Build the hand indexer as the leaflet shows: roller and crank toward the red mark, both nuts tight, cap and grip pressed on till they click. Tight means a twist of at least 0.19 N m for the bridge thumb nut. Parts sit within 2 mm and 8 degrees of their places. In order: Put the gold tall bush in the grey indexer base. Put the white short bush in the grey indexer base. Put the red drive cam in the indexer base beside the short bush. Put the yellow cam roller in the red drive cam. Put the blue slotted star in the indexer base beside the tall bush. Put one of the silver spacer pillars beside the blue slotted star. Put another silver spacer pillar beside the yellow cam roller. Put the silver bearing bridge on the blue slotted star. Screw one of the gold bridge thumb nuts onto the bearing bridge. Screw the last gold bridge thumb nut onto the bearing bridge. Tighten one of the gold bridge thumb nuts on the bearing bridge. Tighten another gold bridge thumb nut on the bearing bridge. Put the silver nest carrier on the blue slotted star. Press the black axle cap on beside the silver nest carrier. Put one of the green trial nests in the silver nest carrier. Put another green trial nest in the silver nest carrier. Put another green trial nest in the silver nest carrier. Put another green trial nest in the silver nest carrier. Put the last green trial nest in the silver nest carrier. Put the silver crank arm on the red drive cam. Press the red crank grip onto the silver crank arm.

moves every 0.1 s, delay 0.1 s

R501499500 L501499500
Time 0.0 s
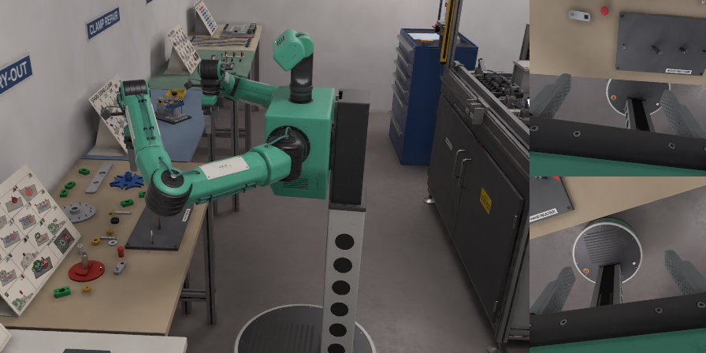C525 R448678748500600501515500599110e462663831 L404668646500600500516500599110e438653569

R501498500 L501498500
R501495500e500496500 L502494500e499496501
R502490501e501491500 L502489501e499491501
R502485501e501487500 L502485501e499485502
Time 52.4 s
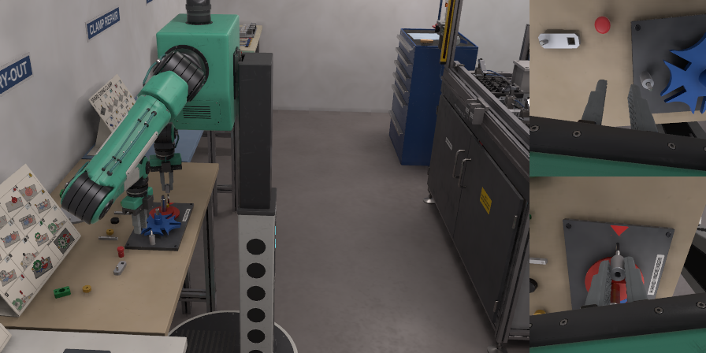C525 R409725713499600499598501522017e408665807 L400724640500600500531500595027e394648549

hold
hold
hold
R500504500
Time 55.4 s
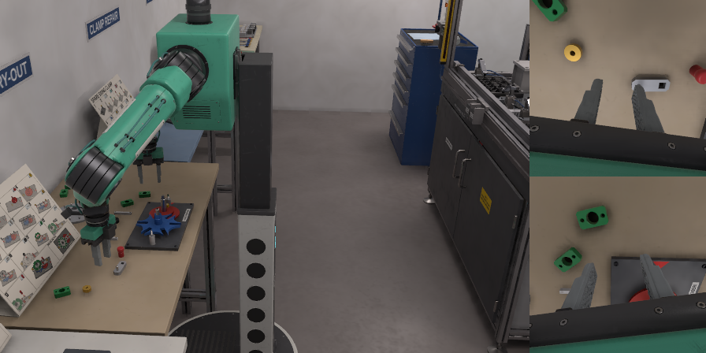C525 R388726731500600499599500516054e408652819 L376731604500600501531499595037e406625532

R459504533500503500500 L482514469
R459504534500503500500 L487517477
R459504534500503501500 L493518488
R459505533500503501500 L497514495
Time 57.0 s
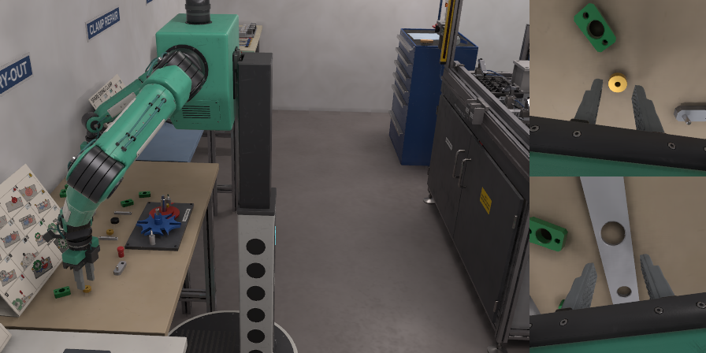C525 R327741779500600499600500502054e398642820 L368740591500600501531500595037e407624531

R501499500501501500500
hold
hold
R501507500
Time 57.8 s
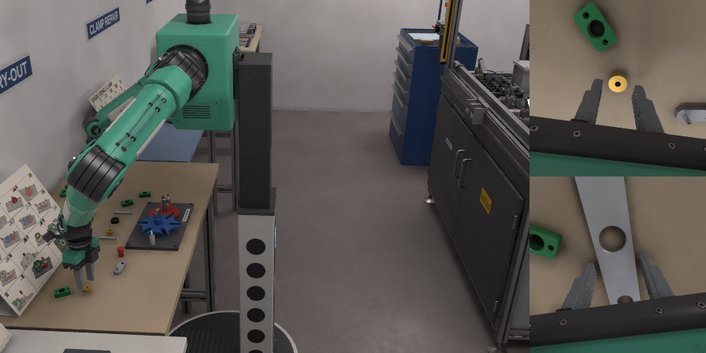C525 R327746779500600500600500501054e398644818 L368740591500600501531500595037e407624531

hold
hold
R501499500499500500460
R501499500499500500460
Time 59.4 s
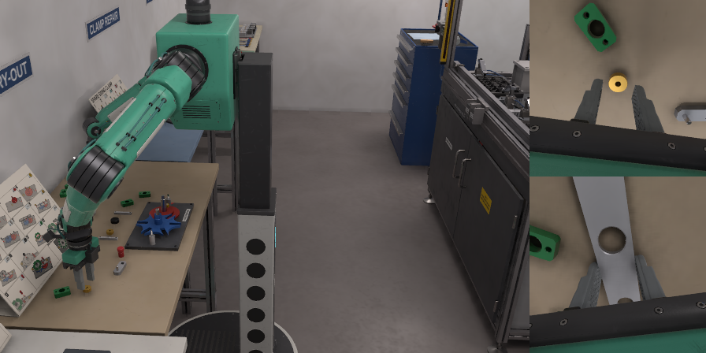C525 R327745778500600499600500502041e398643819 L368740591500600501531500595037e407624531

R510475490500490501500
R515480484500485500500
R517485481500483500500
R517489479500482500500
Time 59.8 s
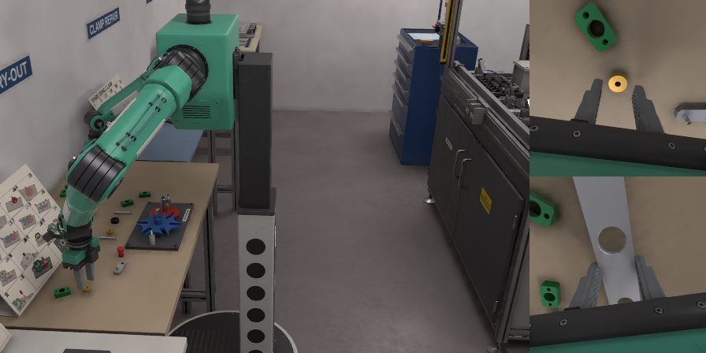C525 R332736772499600500598501522041e400639823 L368740591500600501531500595037e407624531

R518492479500481500500
R518493479500481500500
R518494479499481500500
R518494479500481499500
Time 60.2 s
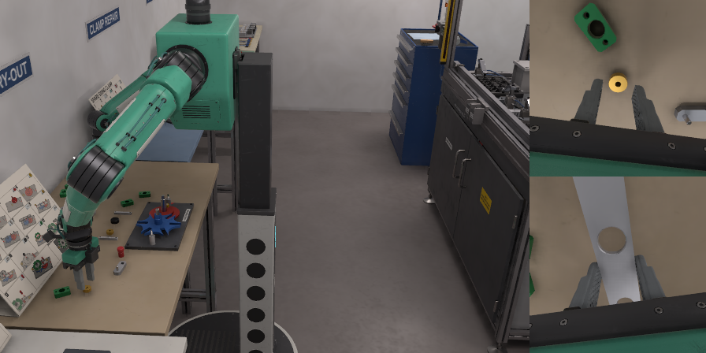C525 R340734763499600499587501549041e400638823 L368740591500600501531500595037e407624531

R518494480500482499500
R518494479500482500500
R519494479500481500500
R518494479499481500500
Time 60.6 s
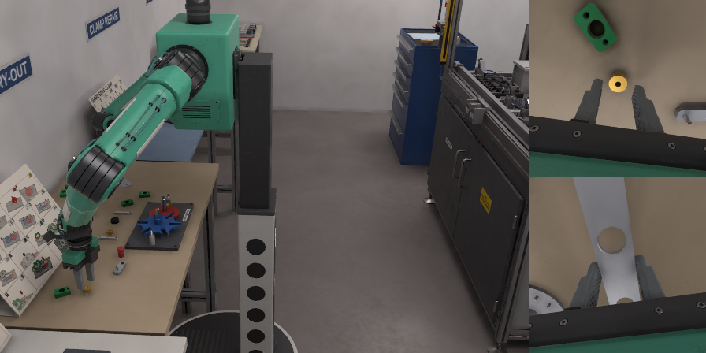C525 R347732755500600500572500569041e399638823 L368740591500600501531499595037e407624531

R518494480499481500500
R518494480500481500500e492499496
R518494479500481500500e490499494
R518494479500482500500
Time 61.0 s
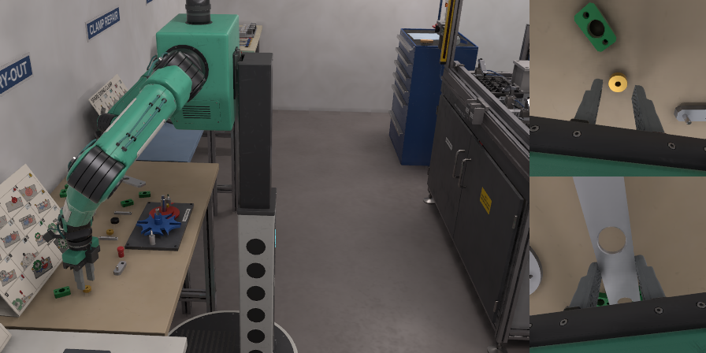C525 R354730746500600499549501587041e397638822 L368740591500600501531499595037e407624531

R518494480500482500500
R518495480500481500500
R518494479500481500500
R519494479500481499500
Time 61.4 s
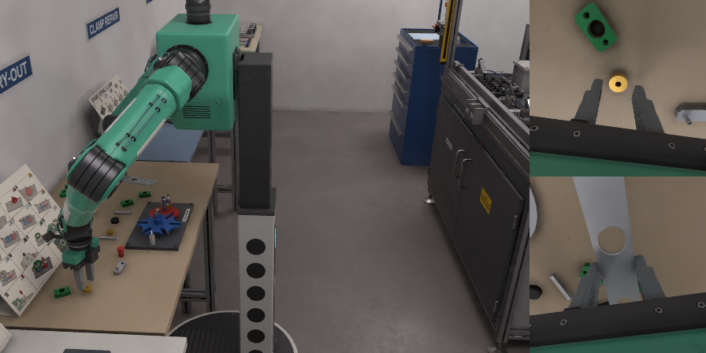C525 R363727736500600500519500598041e393639818 L368740591500600501531500595037e407624531

R518494480500482499500
R518495480500482500500
R518494480499481500500
R518494480500481500500
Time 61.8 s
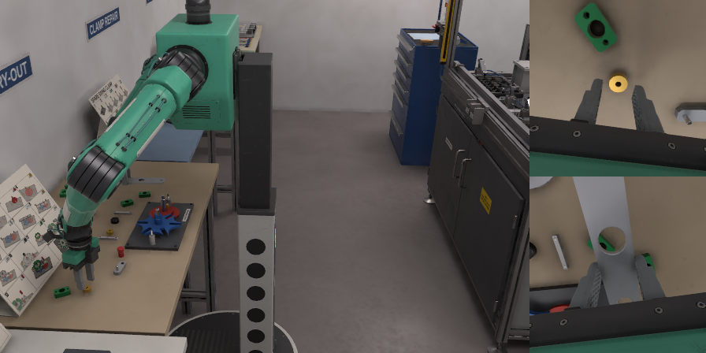C525 R370725727500600499490501599041e389641814 L368740591500600501531499595037e407624531

R518494480500481500500
R519495479500481500500
R518494479500481500500
R518494480500482500500
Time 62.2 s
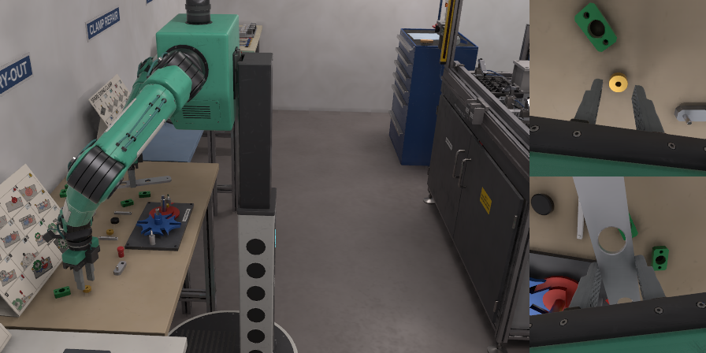C525 R378723718500600500462500592041e383643807 L368740591500600501531499595037e407624531

R518494480499482500500
R519495480500481500500
R518494480500481500500
R518494480500481500500
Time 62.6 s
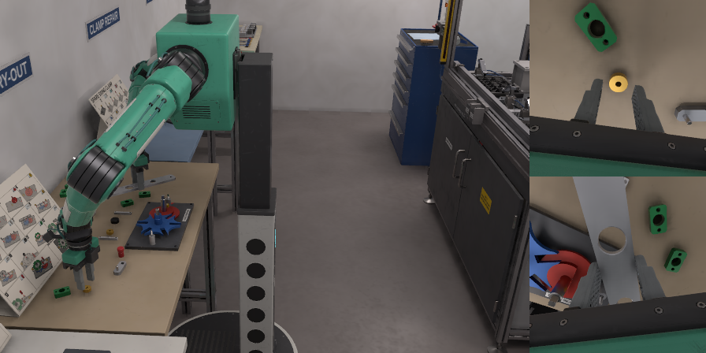C525 R385722710500600500440500580041e379644801 L368740591500600501531499595037e407624531

R518494480500481500500
R518494480500482500500
R519494480500481500500
R519495480500481500500
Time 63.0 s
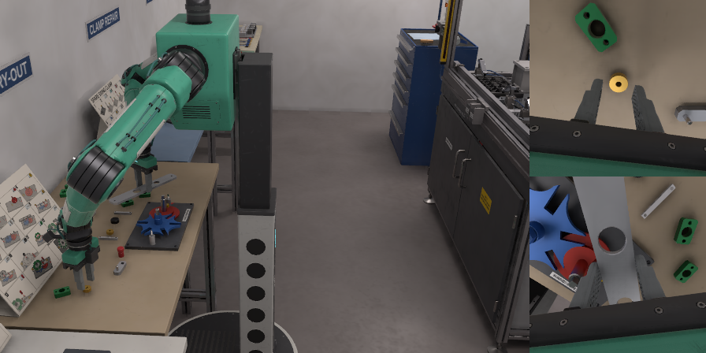C525 R393719699500600500417500556041e371646788 L368740590500600501531499595037e407624531

R518495480499482500500
R518494480499481500500
R518495481500481500500
R518496480500482500500
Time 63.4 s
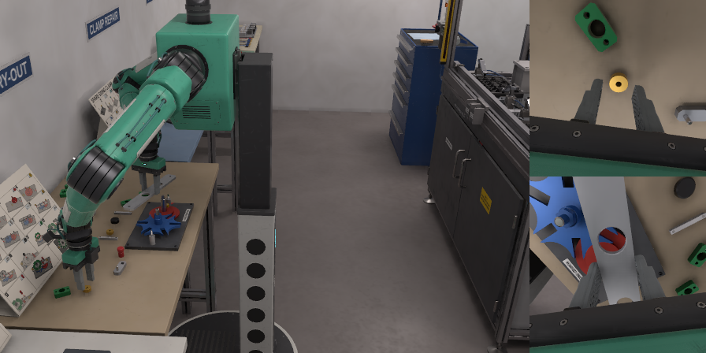C525 R400718692500600499406500533041e367647779 L368740590500600501531499595037e407624531

R517497481500483500500
R516500484500484500500
R512506488500488500500
R508510493500492500500
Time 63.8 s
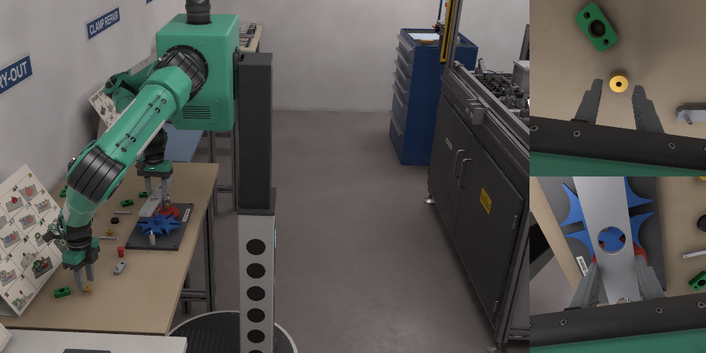C525 R407718684500600500400500509041e363647766 L368740590500600501531499595037e407624531

R504506497
R502501500
hold
hold
hold
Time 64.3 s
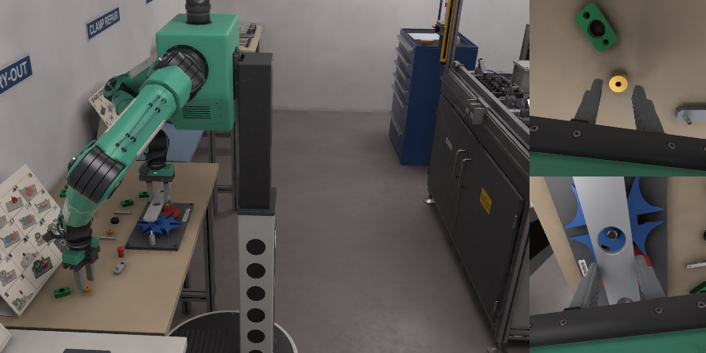C525 R408720682500600500400500504041e363648762 L368740591500600501531499595037e407624531

R501503501499500500500 L501507501
R501507501 L500514501
R501509502 L501513501
R501508501 L501508500500500500463
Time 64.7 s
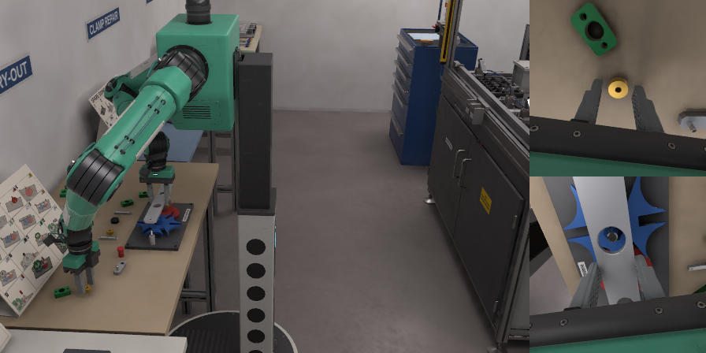C525 R408723682500600499400500504041e364649763 L368745591500600501531499595037e406627532

R501507501
R501507501 L501500501
R501510501e505506502
R501513501
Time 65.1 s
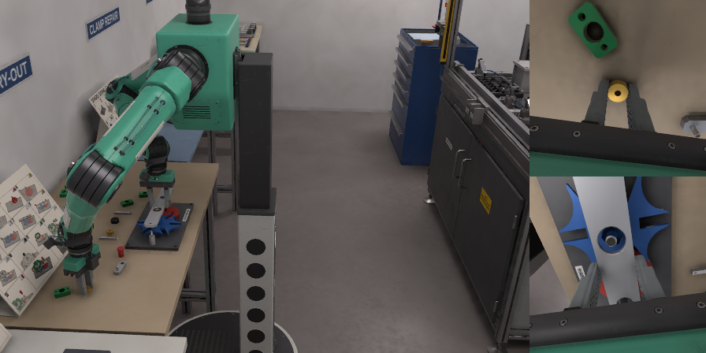C525 R408728682500600499400500504041e365651763 L368746590500600501531499595022e406627532

R501511501
R501507501
hold
R501500501
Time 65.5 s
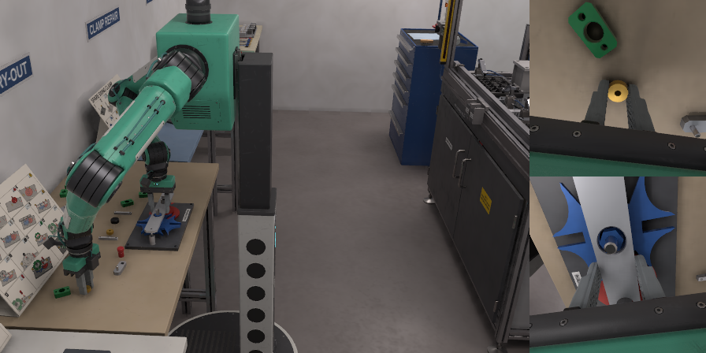C525 R408731682500600499400500504041e367653763 L368746590500600501531499595022e406627532

hold
hold
R501502501
R501506501
R501508501
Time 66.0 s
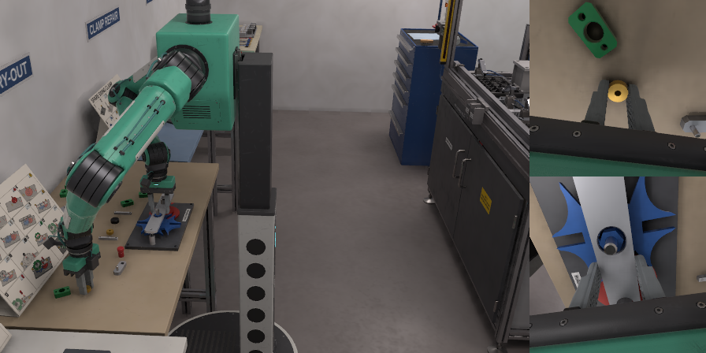C525 R408733682500600499400500504041e367654763 L368746590500600501531499595022e406627532

R501508501
hold
R501501501
hold
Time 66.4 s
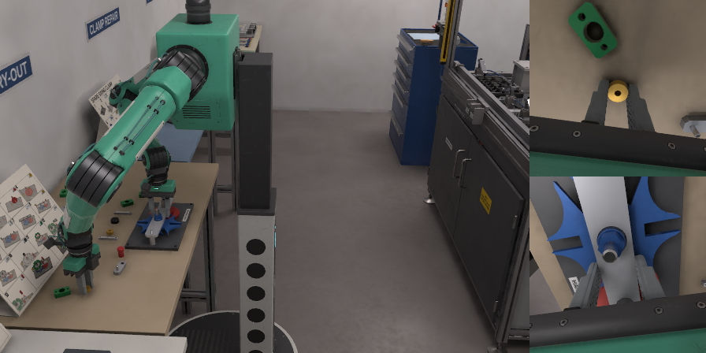C525 R408735682500600499400500504041e368654762 L368746590500600501531499595022e406627533

hold
hold
R501501501500500500510
hold
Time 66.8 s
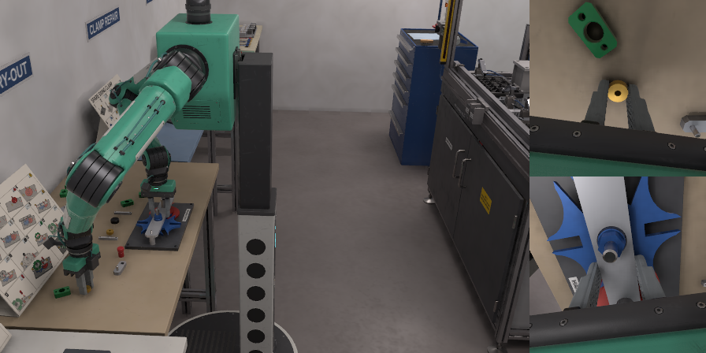C525 R408735682500600499400500504045e368654762 L368746590500600501531499595022e406627533

hold
hold
R500492501 L502492502
R499480501 L504479505
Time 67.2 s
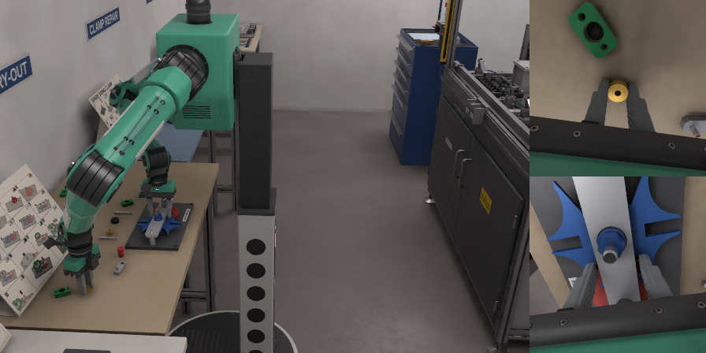C525 R408734682500600499400500504051e367654762 L368745591500600501531499595022e406627532

R496475501500502501500 L508471514
R490477501500504501500 L516471526e499493498
R479485500500507500486 L523476536e494502503
R467494497500511499500 L526481543e491511507
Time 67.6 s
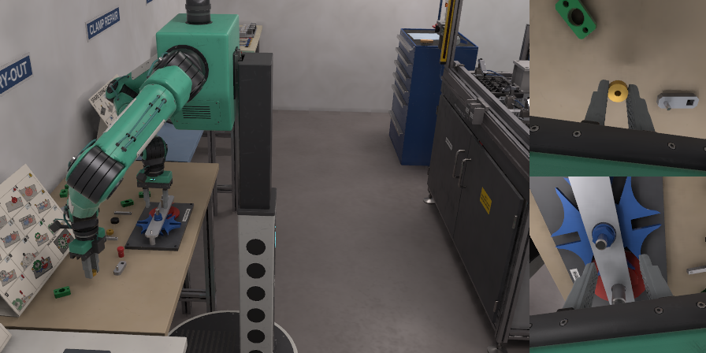C525 R404726682499600499400499508051e365650763 L373734598500600501531499595022e407624531

R459502492500514499500 L529486547e488518511
R455507487500516500500 L530487548e485522515
R456510484500517500500 L530488547
R457512482500517500500 L530489547
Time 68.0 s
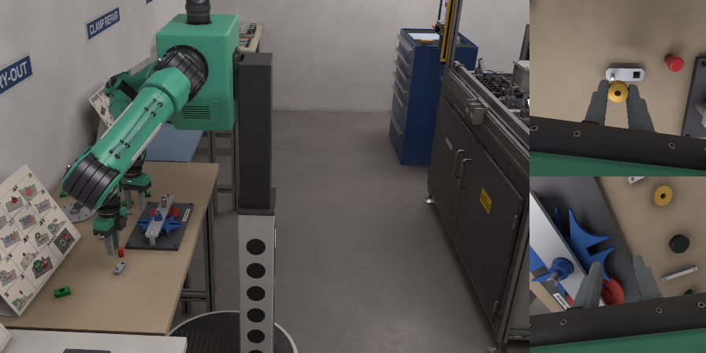C525 R383728677500600500406500533037e363648764 L387727621500600500531500595022e401633537

R460514483499516501500e503508488 L530489548
R465517485499513501500e504510488 L530490548
R474519490500510501500e505510488 L529493546
R486520494500506501500 L526497542
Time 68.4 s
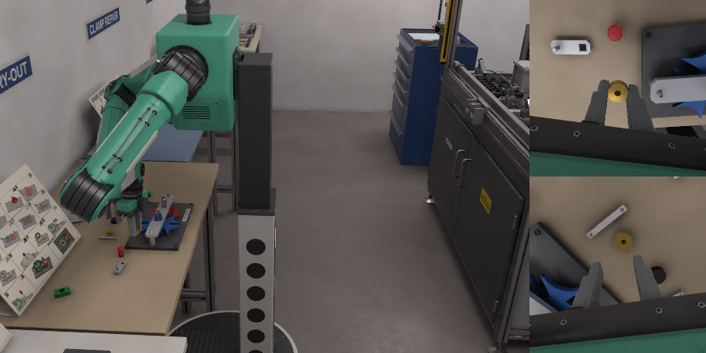C525 R368736670500600500414500551037e365652758 L399724641500600500531500595022e394649550

R495516498 L520504533
R500507500 L513512520
L507512510
L503506504
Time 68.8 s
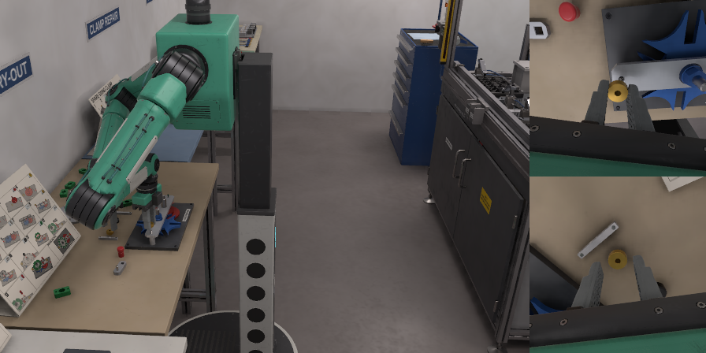C525 R366740669500600500415500553037e366653757 L405727650500600500531500595022e392658559

hold
hold
R501500501
hold
hold
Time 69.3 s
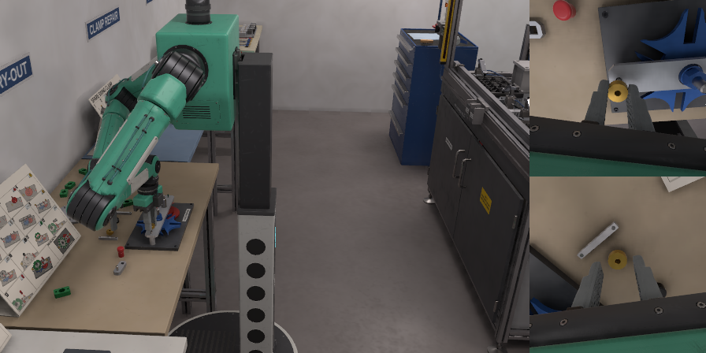C525 R366740669499600500415500553037e366653757 L405728650500600500531500595022e393659559

L501499501
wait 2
R501507501 L501503502e496499502
R501514501 L501506502
R501513501 L501506501
R501508501499500500463 L501505501
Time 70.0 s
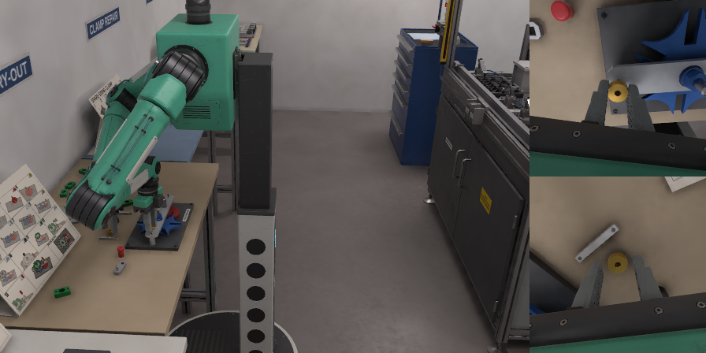C525 R366743669499600500415500553037e367655756 L405729651500600500531500595022e392659560

R502504501 L501505501
L501505501
hold
hold
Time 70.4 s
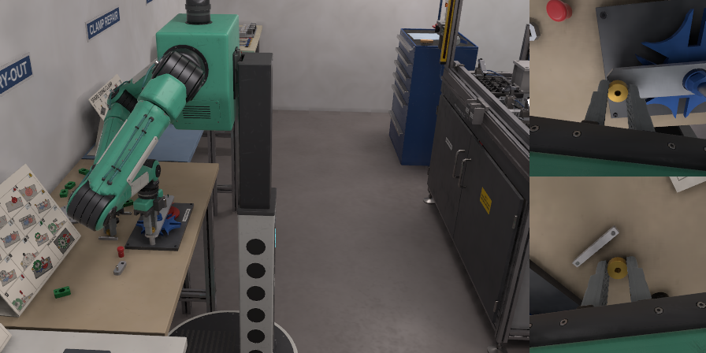C525 R366746669499600499415500553022e367656756 L405732651500600500531499595022e393659560

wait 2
R503486503500501500500
R506473506
R513469514500502500500
R521473522500504500500
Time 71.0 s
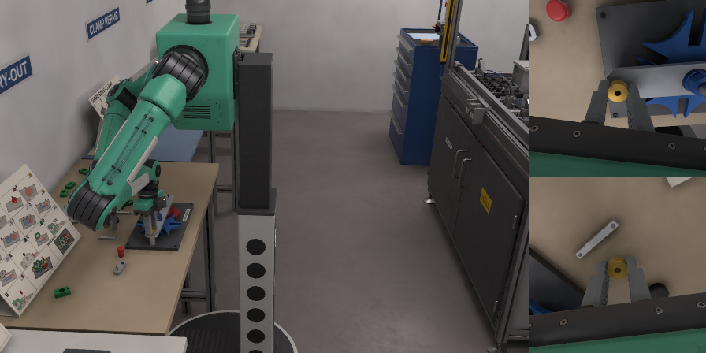C525 R367740670499600499416500554022e366653758 L405732651500600500531499595022e393659560

R528478530500505500500
R533483535501505500500
R536486537500506499500e513501536
R536487536500506499500e516502537
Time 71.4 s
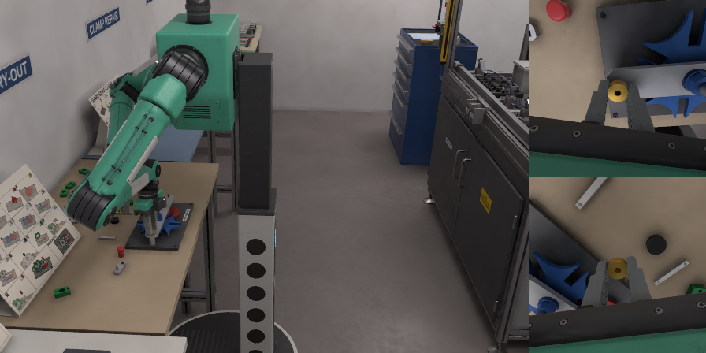C525 R380729684499600499420500560022e369651776 L405732651500600500531500595022e393659560

R536488537500506500500
R536489536500506500500
R536491537501506500500
R535492537501506500500
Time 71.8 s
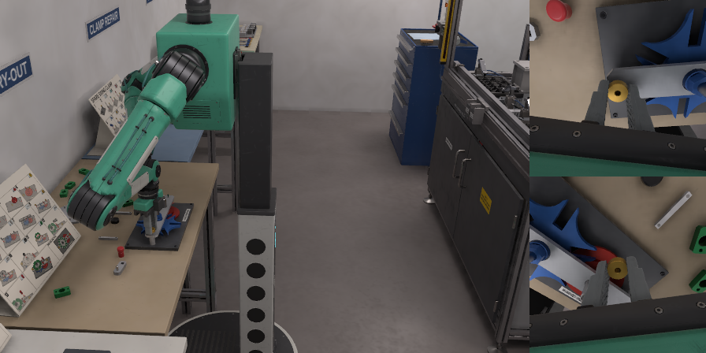C525 R394725698499600498425501567022e374651788 L405732651500600500531500595022e393659560

R531497532500505500500
R526503526500504500500
R518510518500503500500
R510514509
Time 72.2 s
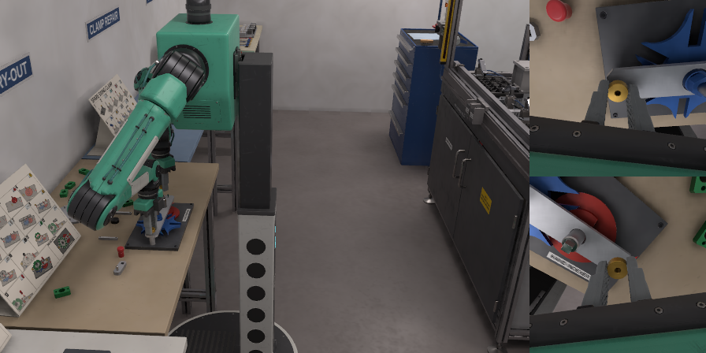C525 R407724712499600499431501572022e383651800 L405732651500600500531500595022e393659560

R504510503
R501503501
hold
hold
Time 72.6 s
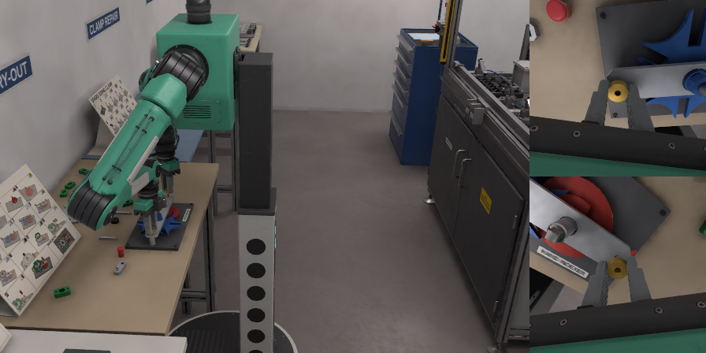C525 R409728714499600498432501573022e386652802 L405732651500600500531500595022e393659560

hold
R501499500500501500500
hold
hold
R501502499
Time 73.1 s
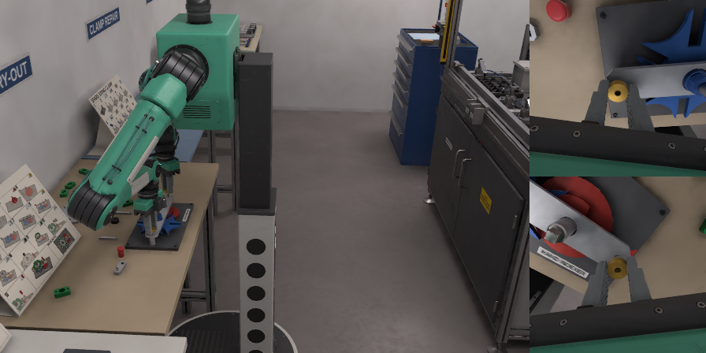C525 R409728714499600499433501574022e386652802 L405732651500600500531500595022e393659560

R501505499
R501506500
R501506501
R501506500
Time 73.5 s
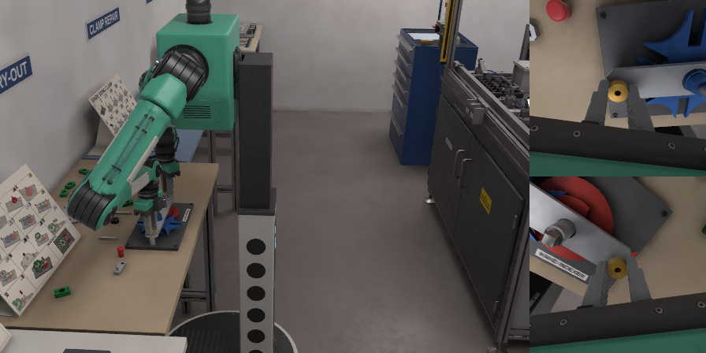C525 R409730714499600499432501574022e387653802 L405732651500600500531500595022e393659560

R501505500
R501503500
hold
hold
R501502501500522500500 L501501501500521500500
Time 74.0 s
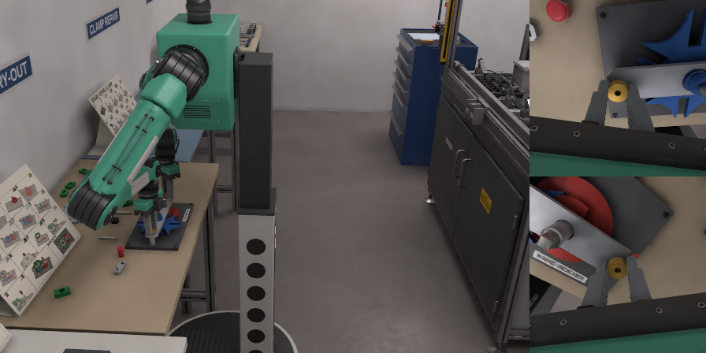C525 R409731714500600499432501574022e387653802 L405732651500600500531500595022e393659560

R501502501500545500500 L501501501500541500500e475488508
R501502501500554500500 L501501502500548500500
R501502501500554499500 L501501502500550500500
R501502501500555499500 L501501502501551500500e470483514
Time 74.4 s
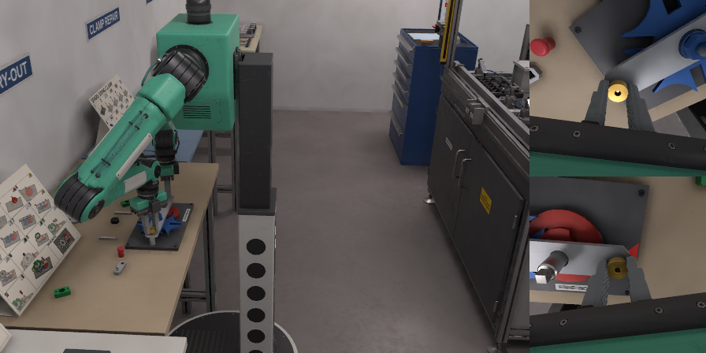C525 R409731714500600499499501600022e400661805 L405732651500600500583500555022e382654564

R501502502500555500500 L502501502501550500500
R502502502500554500500 L502501502501549500500e470481518
R502502502501554500500 L502501502501549500500
R502502502501555500500 L502501502500550500500e482489513
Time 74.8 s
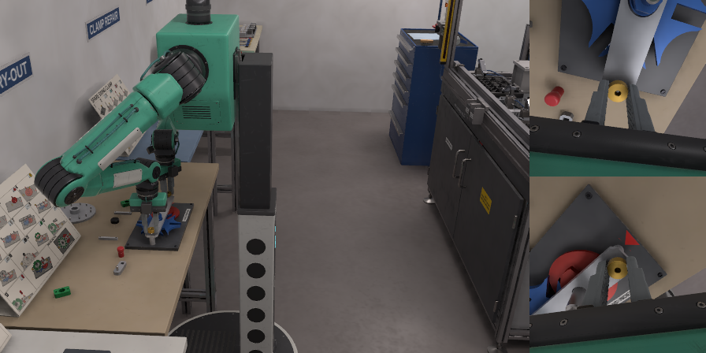C525 R409731713500600499565501576022e410666807 L405732650500600500600500493022e372647569

R502502502500554500500 L502500502500550500500e495497505
R502502502500554500500e537514497 L502500502501550500500e500500501
R503502502501554499500 L502500502501549500500e501501500
R503502503501554499500 L502500502501549500500e499499501
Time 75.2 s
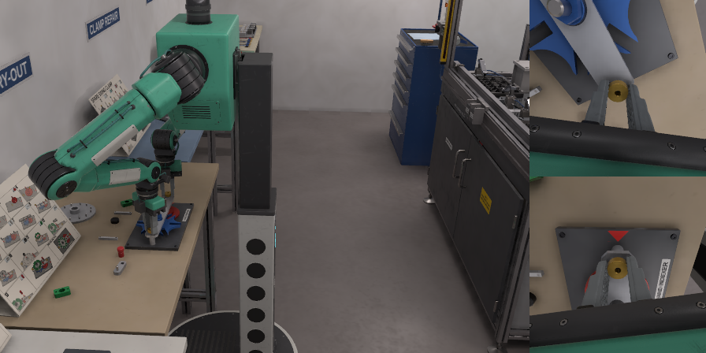C525 R409731713500600499600500495022e429674805 L405732650500600500562500422022e368645572

R503502503500554500500 L502500502501550500500e500499500
R503502503501555500500 L502500502501550500500e502501499
R503502503501555499500e523508492 L502500502501550500500e503502498
R503502503501554499500e507502498 L502500502501550500500e498499501
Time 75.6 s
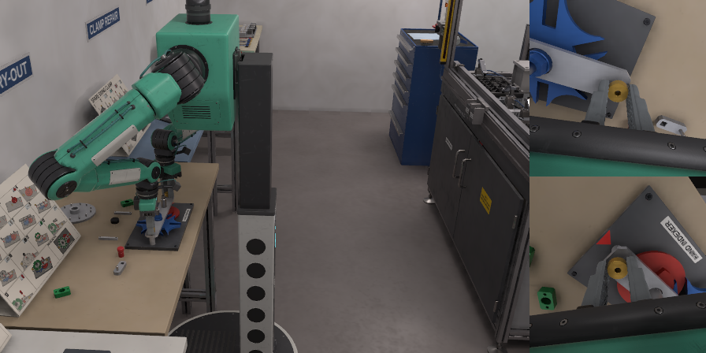C525 R409731713499600499572500430022e441678802 L405732650500600500501500400022e368645573

R503502503501554499500e501500500 L502500502501550500500e498498501
R503502503501554499500e500500500 L502500502501549500500e501500499
R503502503501555499500e500500500 L502500502501550500500e500499500
R503502503501554499500e500500501 L502500502501549500500e498498501
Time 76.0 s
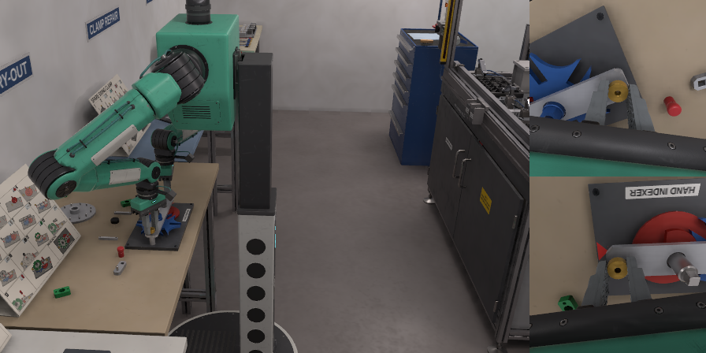C525 R409731713499600499499498400022e443678801 L405732650500600500433500426022e367644573

R503502503501550499513e499500501 L502500502501546500513e502500498
R503502503501532499500 L502500502501529499500e504502496
Re499500500 L502500501501510499500
R501500500500502500500 L501500500501502500500
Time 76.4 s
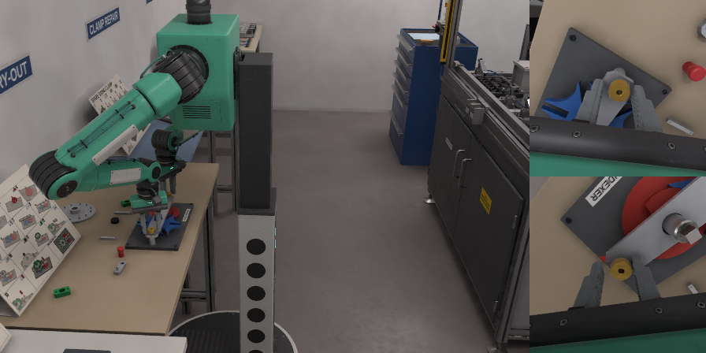C525 R409732714500600499444499417035e443679801 L405732651501600500405501470035e367645573

R500500499500497500500 L500500500500497500500
R500499499500478500500 L500500500500477500500
R500499500500458500500 L501499500500456500500
R501499500500449500500 L502499499499446500500
